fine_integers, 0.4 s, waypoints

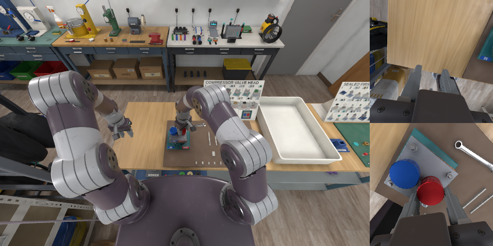R 452 11 151, 0 0 -100, 73 -68 0, 49. L 387 320 216, 2 0 -100, 4 -100 0, 37. Base. Head 0 55. Camera 14 2 861, 57 0 -82, 0 -100 0
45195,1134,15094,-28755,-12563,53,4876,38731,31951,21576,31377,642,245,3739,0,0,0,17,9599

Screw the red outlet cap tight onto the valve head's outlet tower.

45062,1300,15100,-30052,-9030,84,3981,38759,31924,21571,31385,642,245,3739,1,-1,-2,1,9601
